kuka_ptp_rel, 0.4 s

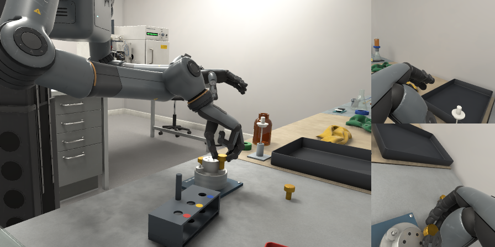R joints -2 48 -41 118 1 -62 64, 468 -213 96, 0 1 -100, 99 -11 0, 16, tips 16 30 123, 25 63 125, 6 64 124, -14 42 57. L joints -11 34 -24 117 -1 -21 75, 541 152 216, 43 -64 -64, -90 -29 -32, 96, tips 17 13 122, 29 -106 123, 6 -107 125, -18 -107 121. Torso joints 772. Base. Camera 341 -972 337, 4 98 -21, 100 -3 4

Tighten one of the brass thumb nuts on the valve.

R: PTP_REL {A1 4.04, A2 -22.88, A3 2.59, A4 -11.70, A5 -16.08, A6 -31.97, A7 29.55}
R: GRIP(2.0)
R: SET_thumb({thumb_x -0.6, thumb_y -3.1, thumb_z 1.5})
R: SET_index({index_x 0.5, index_y 1.2, index_z 0.1})
R: SET_middle({middle_x 0.0, middle_y 2.1, middle_z 1.0})
L: PTP_REL {A1 -0.08, A2 -0.10, A3 -0.02, A4 0.09, A5 -0.15, A6 -0.05, A7 -0.03}
